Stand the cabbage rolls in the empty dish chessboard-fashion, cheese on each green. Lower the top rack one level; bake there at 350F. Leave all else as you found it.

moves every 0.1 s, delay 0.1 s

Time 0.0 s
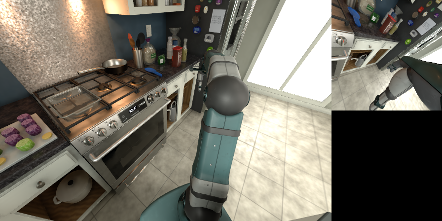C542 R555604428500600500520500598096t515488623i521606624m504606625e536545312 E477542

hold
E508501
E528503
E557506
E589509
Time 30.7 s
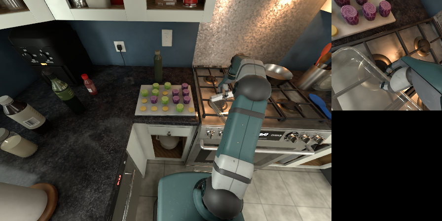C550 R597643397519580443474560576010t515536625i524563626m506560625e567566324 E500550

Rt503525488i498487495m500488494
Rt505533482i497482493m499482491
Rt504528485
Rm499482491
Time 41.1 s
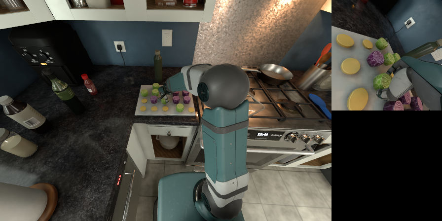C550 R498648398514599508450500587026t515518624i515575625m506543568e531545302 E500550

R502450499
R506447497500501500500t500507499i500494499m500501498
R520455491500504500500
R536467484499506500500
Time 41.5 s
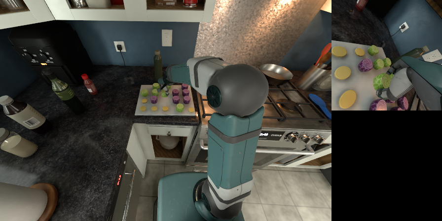C550 R499629397514599508451500587026t515518624i515574625m506544565e534540293 E500550

R546483479499508500500
R551494478500509500500
R553500477500510500500
R554501477500511500500
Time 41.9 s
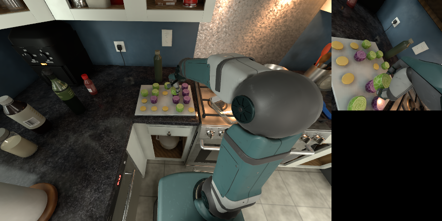C550 R517620389514599506461500592025t515519624i515574625m506544564e540535280 E500550

R555501477499512500500
R555501477499512499500
R556501477500512499500
R557501477500513499500
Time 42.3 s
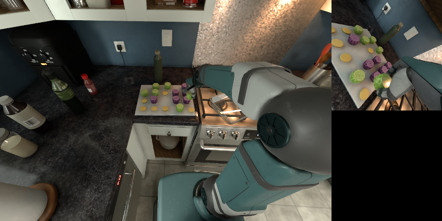C550 R539620379515599504477500597025t515519624i515574625m506544564e544533268 E500550

R556501476499514499500
R556501476499514500500
R557501477500515499500
R557501476500515499500
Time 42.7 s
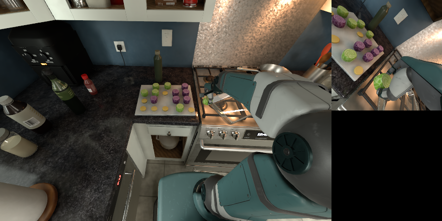C550 R561621369515599500497500600024t515520624i515574625m506544564e544533260 E500550

R557500476500515499500
R555502476500515499500t501506500i501494499
R547510480499513499500
R536517485499510500500
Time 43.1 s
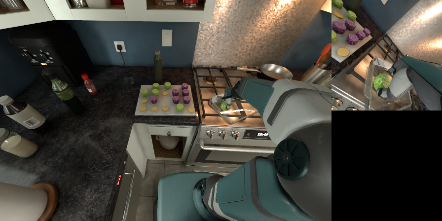C550 R583621359515599498519499598024t515520624i515574625m506544564e542533257 E500550

R522513491
R510505495500502499500
R503500498
hold
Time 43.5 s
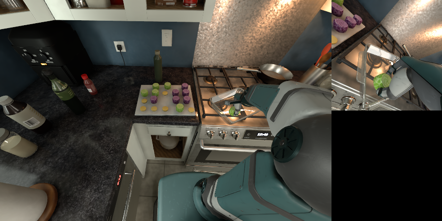C550 R592626355515599495528500596024t516520624i515573625m506544564e543533259 E500550

hold
hold
hold
R500512500
R500523500
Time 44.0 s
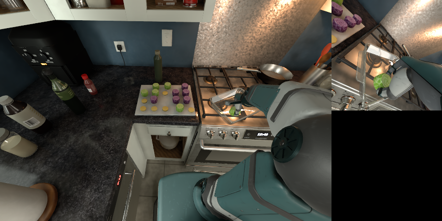C550 R593626355515599496528500596024t516520624i515573625m506544564e543533259 E500550

R500525500
R500521500
R500517500
R500513500t500504500i500495500
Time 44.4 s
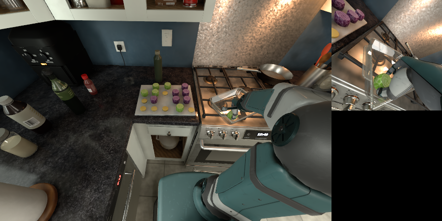C550 R593636355515599495528500596024t516520624i515573625m506544564e546533265 E500550

R500507500t500501500i500498500
Rt500499500i500501500
Rt500497500i500504500
Rt500495500i500505500
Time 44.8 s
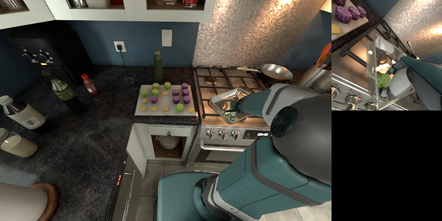C550 R593639355515599496528500596026t515519625i515574625m506544564e547533267 E500550

Rt500495500i500505500m500499504
Rm500499507
Rm500499507
Rm500500506
